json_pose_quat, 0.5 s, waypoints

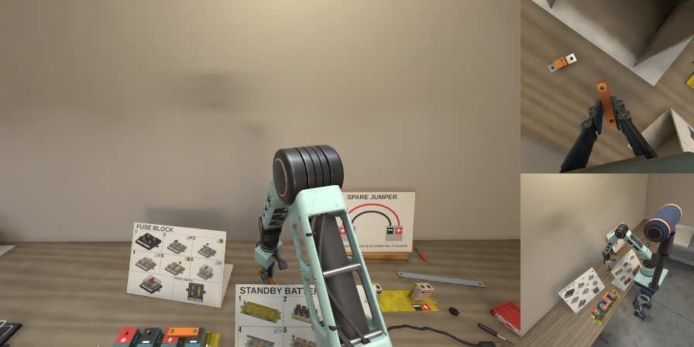R 466 105 100, 1 1 -100, -75 66 0, 19. Base. Camera 12 135 798, 90 0 -44, 0 -100 0
{"arm": {"position": [0.466, 0.105, 0.100], "rotation": [0.006, -0.410, 0.912, 0.002], "gripper": 0.019}, "base": [0.000, 0.000, 0.000]}

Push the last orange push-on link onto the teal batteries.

{"arm": {"position": [0.431, 0.186, 0.154], "rotation": [0.002, -0.480, 0.877, 0.001], "gripper": 0.009}}
